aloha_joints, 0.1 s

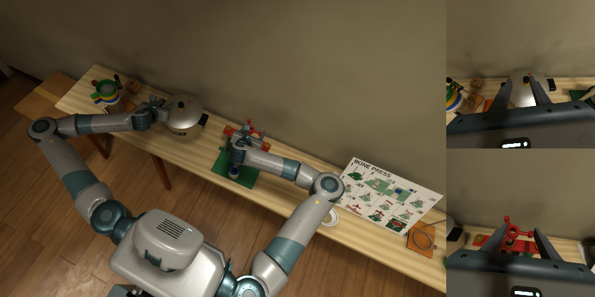R joints 93 19 -99 113 34 -88 -82, 712 -9 334, 82 1 -57, 2 -100 1, 73. L joints 91 75 -94 130 35 -69 -102, 645 424 345, 81 14 -58, 17 -99 0, 48. Torso joints 778. Base. Camera 44 -126 1411, 42 17 -89, 45 -89 5
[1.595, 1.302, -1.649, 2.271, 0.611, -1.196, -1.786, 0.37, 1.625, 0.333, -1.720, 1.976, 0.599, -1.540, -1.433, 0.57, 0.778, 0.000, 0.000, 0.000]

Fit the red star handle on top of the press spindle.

[1.595, 1.301, -1.649, 2.273, 0.611, -1.197, -1.785, 0.37, 1.609, 0.319, -1.727, 1.966, 0.577, -1.525, -1.429, 0.49, 0.778, 0.000, 0.000, 0.000]
